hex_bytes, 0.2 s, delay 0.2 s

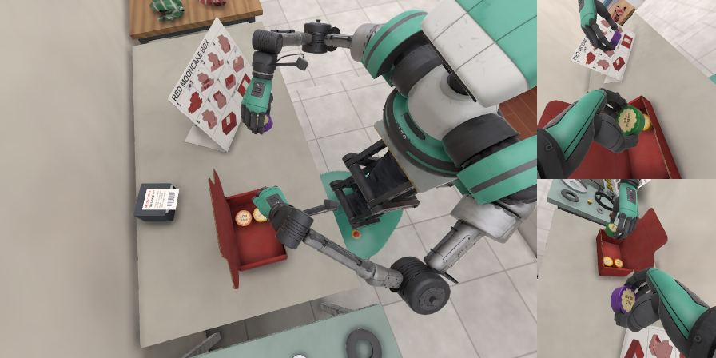R -36 627 478, 2 100 1, -35 2 -94, 50, tips 15 17 124, 21 83 125, 4 82 125, -13 76 122, -28 78 110. L -4 671 205, -6 100 -2, 39 1 -92, 49, tips 15 -16 124, 22 -81 125, 4 -79 125, -12 -75 122, -28 -76 109. Base. Camera 1639, -3 91 41, 100 3 0

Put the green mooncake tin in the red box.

800800800800800800A1F800800800800800800800800800800800800800800800800800800800800800A4C8008008008008008008008008008008008008008008008A1987790
